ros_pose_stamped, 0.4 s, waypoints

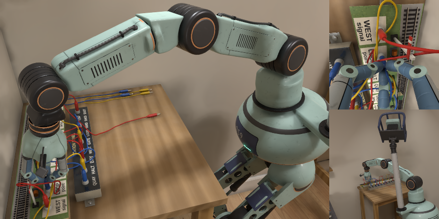R 674 169 81, 18 -11 -98, 82 -53 21, 6, tips 0 -10 145, 10 6 146, -10 5 146. Base. Camera 556 744 612, -24 -80 -55, -96 29 0
pose: {position: {x: 0.6739, y: 0.1690, z: 0.0807}, orientation: {x: 0.874, y: 0.475, z: 0.054, w: 0.091}}
gripper: {position: 0.0061}
thumb: {thumb_x: 0.0000, thumb_y: -0.0104, thumb_z: 0.1453}
index: {index_x: 0.0104, index_y: 0.0057, index_z: 0.1458}
middle: {middle_x: -0.0098, middle_y: 0.0047, middle_z: 0.1455}
base: {forward: 0.0000, left: 0.0000, turn_left: 0.000}

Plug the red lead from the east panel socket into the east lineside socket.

pose: {position: {x: 0.6739, y: 0.1690, z: 0.0927}, orientation: {x: 0.873, y: 0.476, z: 0.056, w: 0.093}}
gripper: {position: 0.0159}
thumb: {thumb_x: 0.0000, thumb_y: -0.0154, thumb_z: 0.1473}
index: {index_x: 0.0140, index_y: 0.0084, index_z: 0.1469}
middle: {middle_x: -0.0129, middle_y: 0.0071, middle_z: 0.1467}
base: {forward: 0.0002, left: -0.0005, turn_left: 0.000}
